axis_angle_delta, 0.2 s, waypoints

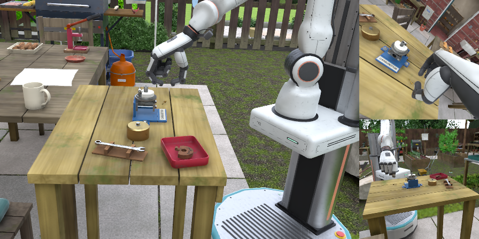R 479 -251 64, 1 1 -100, 89 -46 0, 12, tips 24 41 154, 25 86 156, 9 62 105, -14 57 94, -30 55 84. Base. Camera 1139 784 477, -53 -75 -40, -83 55 6

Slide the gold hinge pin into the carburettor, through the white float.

position: -0.3 -0.4 -1.0; rotation: -0.10 0.03 -0.99 7.0; gripper: 0.6; thumb: 0.0 0.5 0.0; index: 0.0 0.0 0.0; middle: 0.0 0.0 0.0; ring: 0.0 0.0 0.0; little: 0.0 0.0 0.0
base: 0.0 0.0 0.0
